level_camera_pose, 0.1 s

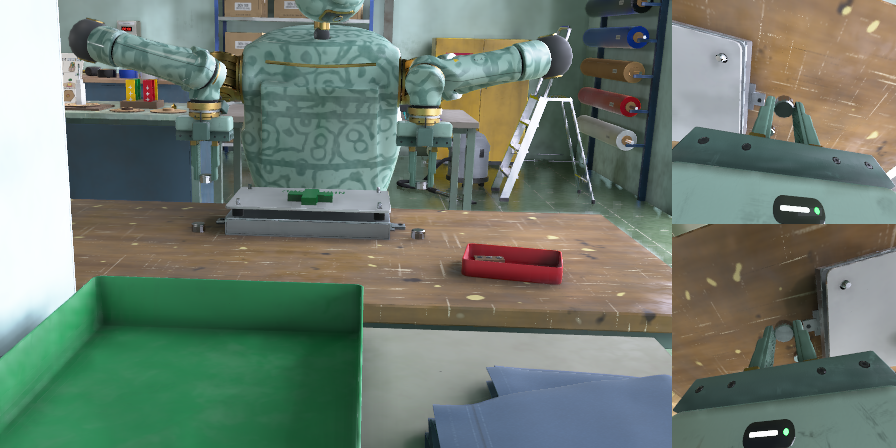R -268 284 1583, 0 100 1, 100 0 -5, 26. L 184 284 1560, 0 100 -1, 100 0 -4, 26. Base. Camera 377, 1 24 97, 100 -2 0
R433571646500600501600500495026 L546571640500600499600500496026 B500500500

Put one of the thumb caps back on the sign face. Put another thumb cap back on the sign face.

R441568648500600501600500495000 L538568644500600500600500496000
